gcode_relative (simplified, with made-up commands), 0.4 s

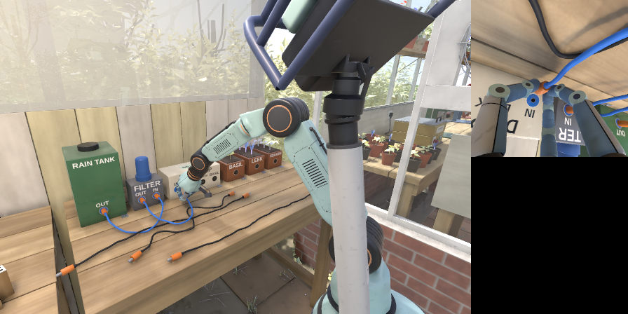R 629 53 42, 58 -1 -81, 20 97 13, 7, tips 0 -25 145, 2 2 146, -7 1 148. Base. Camera -129 603 527, 61 -72 -32, -76 -65 1

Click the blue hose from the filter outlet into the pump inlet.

G91 G1 X6.0 Y-0.8 Z-5.1 A0.0 B-0.2 C0.1 S28.7
M100 (thumb) 0.0 -9.0 7.9
M100 (index) 8.8 5.0 15.9
M100 (middle) -8.2 4.8 17.0
